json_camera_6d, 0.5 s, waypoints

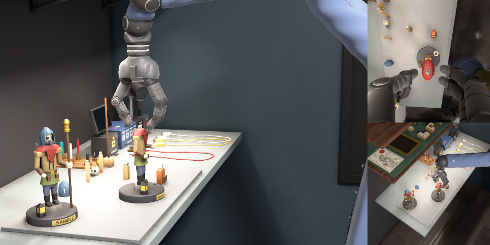R -119 -6 1635, 2 98 19, 96 4 -26, 50, tips 0 -37 176, 15 35 178, -15 35 178. Base. Camera 548, -2 -98 -20
{"arm": {"position": [-0.119, -0.006, 1.635], "rotation": [0.262, -0.190, 0.946, 0.965, 0.036, -0.261], "gripper": 0.050, "thumb": [0.000, -0.037, 0.176], "index": [0.015, 0.035, 0.178], "middle": [-0.015, 0.035, 0.178]}, "base": [0.000, 0.000, 0.000]}

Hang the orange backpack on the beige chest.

{"arm": {"position": [-0.108, -0.017, 1.656], "rotation": [0.464, -0.184, 0.866, 0.884, 0.038, -0.466], "gripper": 0.041, "thumb": [0.000, -0.031, 0.176], "index": [0.015, 0.030, 0.177], "middle": [-0.015, 0.030, 0.177]}, "base": [0.000, 0.000, 0.000]}
